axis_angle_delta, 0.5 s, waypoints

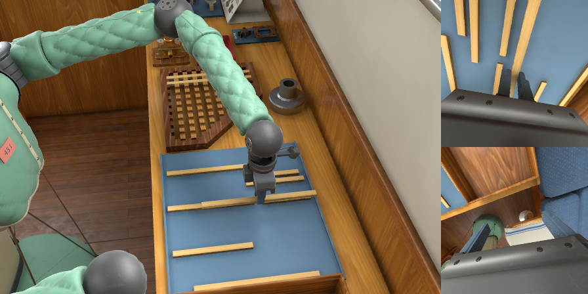R 567 -608 1075, 0 0 -100, 0 -100 0, 110. L 828 -161 921, 1 0 -100, 11 -99 0, 15. Base. Camera 706 -942 1871, 2 71 -70, 100 -2 0

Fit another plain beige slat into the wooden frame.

right position: 0.0 -0.1 0.0; rotation: 0.83 0.55 -0.08 0.1
left position: -4.4 18.9 0.1; rotation: 0.27 0.96 0.04 0.6; gripper: 0.0
